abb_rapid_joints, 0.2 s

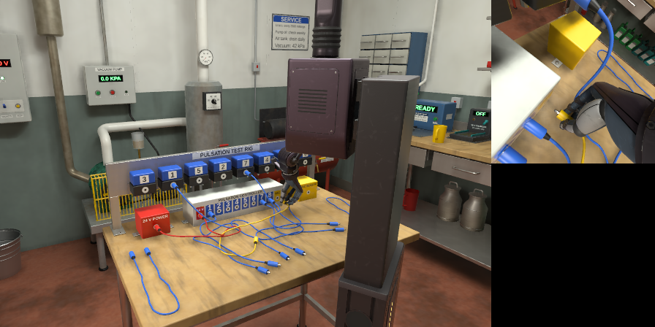R joints 60 72 -120 105 -136 54 2, 299 -382 865, 30 26 -92, -43 -82 -37, 8, tips 15 23 105, 20 44 106, 3 44 106, -10 39 103, -23 40 92. Torso joints 835. Base. Camera -225 844 1414, 48 -83 -28, -86 -50 0
MoveAbsJ [60.4,72.2,-119.7,105.4,-136.3,54.5,2.4], vmax, fine, tool0;
g_MoveTo 8.3;
Set_thumb [15.3,23.1,105.3];
Set_index [20.0,44.0,106.1];
Set_middle [3.3,43.9,105.5];
Set_ring [-10.4,39.4,102.7];
Set_little [-23.4,39.6,91.8];
Set_torso [834.7];
Set_base [0.0,0.0,0.0];

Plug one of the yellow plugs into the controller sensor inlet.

MoveAbsJ [61.2,71.6,-119.2,102.0,-133.9,53.0,-1.4], vmax, fine, tool0;
g_MoveTo 0.0;
Set_thumb [14.7,47.3,97.0];
Set_index [16.9,32.0,100.9];
Set_middle [3.8,37.3,102.2];
Set_ring [-10.4,37.6,101.5];
Set_little [-23.5,39.5,91.8];
